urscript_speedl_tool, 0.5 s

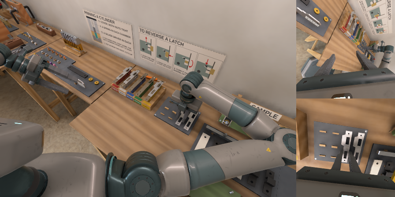R 166 668 403, 1 100 0, 82 -1 -57, 23. L -365 494 474, 70 71 7, 71 -70 6, 88. Base. Camera 1537, -1 78 63, 100 1 0

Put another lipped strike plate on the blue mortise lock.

speedl(in_tool([0.007, -0.051, -0.072, 0.00, 0.00, 0.00]), a=5) # right
rq_move(216) # right
speedl(in_tool([0.000, 0.000, 0.000, 0.00, 0.00, 0.00]), a=5) # left
rq_move(80) # left
set_base([0.000, 0.000, 0.000])
